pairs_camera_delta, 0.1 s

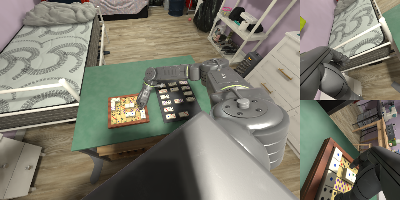R -53 24 723, -38 45 81, -16 83 -54, 39, tips 12 5 105, 12 75 106, 5 37 62, -8 33 55, -18 33 50. L -516 124 256, 0 55 84, 57 69 -45, 81, tips 13 10 103, 18 -89 104, 3 -90 105, -11 -90 102, -24 -88 86. Base. Head -35 57. Camera 1417, 0 -55 -84

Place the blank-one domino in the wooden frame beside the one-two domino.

R: position x=+65 y=-35 z=+25 rotation rx=-0.1 ry=+10.7 rz=+16.3 grip=+8 thumb thumb_x=+0 thumb_y=-6 thumb_z=+0 index index_x=+0 index_y=+4 index_z=+0 middle middle_x=+0 middle_y=+0 middle_z=+0 ring ring_x=+0 ring_y=+0 ring_z=-1 little little_x=+0 little_y=+0 little_z=+0 | L: position x=+0 y=+0 z=+0 | base forward=+0 left=+0 turn_left=+0.0
